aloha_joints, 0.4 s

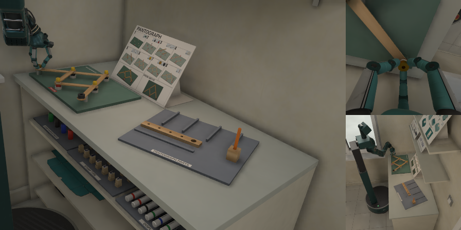R joints -48 37 65 -39 -94 -103, 470 329 841, 0 0 -100, -83 56 0, 20, tips 0 -17 152, 16 9 152, -17 10 152. Torso joints 671. Base. Camera -629 -916 1393, 82 38 -43, 47 -88 12
[-0.836, 0.644, 1.130, -0.688, -1.642, -1.804, 0.14, 0.000, -0.017, 0.152, 0.016, 0.009, 0.152, -0.017, 0.010, 0.152, 0.671, 0.000, 0.000, 0.000]

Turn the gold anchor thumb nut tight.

[-0.838, 0.709, 1.009, -0.707, -1.739, -1.601, 0.14, 0.000, -0.019, 0.152, 0.017, 0.009, 0.152, -0.018, 0.010, 0.152, 0.671, 0.000, 0.000, 0.000]
